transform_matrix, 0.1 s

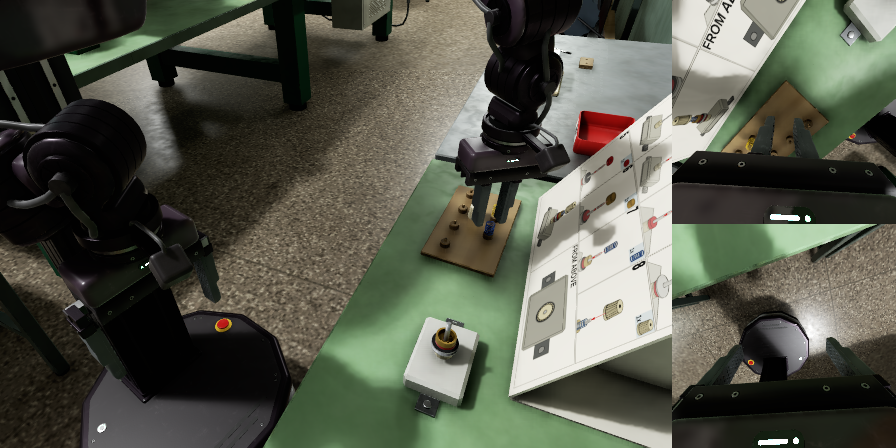R 362 -100 119, 0 0 -100, 0 -100 0, 110. L 549 318 85, 0 0 -100, -68 -73 0, 24. Base. Camera 696 -209 490, -50 59 -63, 79 62 -4
right matrix: 1.000 0.000 -0.002 0.362 0.000 -1.000 -0.002 -0.100 -0.002 0.002 -1.000 0.119; gripper: 0.110
left matrix: 0.734 -0.679 0.001 0.549 -0.679 -0.734 -0.002 0.318 0.002 0.001 -1.000 0.085; gripper: 0.024
base: 0.000 0.000 0.000

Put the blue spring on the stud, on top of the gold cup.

right matrix: 1.000 0.000 -0.002 0.362 0.000 -1.000 -0.001 -0.100 -0.002 0.001 -1.000 0.119
left matrix: 0.734 -0.679 0.002 0.542 -0.679 -0.734 0.001 0.352 0.001 -0.002 -1.000 0.072
